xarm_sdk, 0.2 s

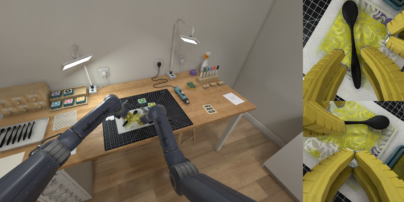R 729 57 18, 43 50 -76, 76 -65 0, 0. L 743 137 34, 34 -23 -91, -56 -83 0, 25. Camera 104 -4 743, 75 -3 -66, -4 -100 0
right.set_servo_cartesian([729.3, 56.7, 18.5, -179.9, -40.8, 49.2])
right.set_gripper_position(0)
left.set_servo_cartesian([742.9, 136.6, 33.7, -179.8, -24.4, -34.4])
left.set_gripper_position(196)

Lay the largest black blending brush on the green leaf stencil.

right.set_servo_cartesian([728.1, 55.8, 13.7, -179.8, -40.5, 49.2])
left.set_servo_cartesian([733.2, 145.1, 65.7, -179.9, -24.4, -34.4])
left.set_gripper_position(390)
